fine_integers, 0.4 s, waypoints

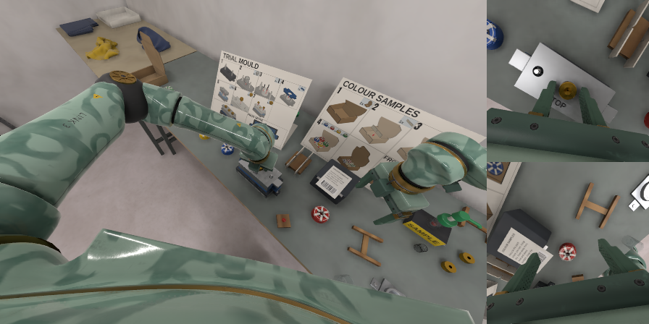R 355 -298 159, -1 1 -100, -96 -27 1, 96. L 461 19 88, 29 -8 -95, -26 -97 0, 39. Base. Camera 119 14 613, 55 11 -83, 19 -98 0
35474,-29815,15895,25057,-18929,-208,9594,46112,1878,8835,30360,-3997,4682,3880,0,0,0

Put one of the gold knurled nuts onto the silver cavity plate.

34662,-32649,15852,24035,-20218,-215,5594,45944,2541,11388,30352,-3981,4536,3880,0,-4,0
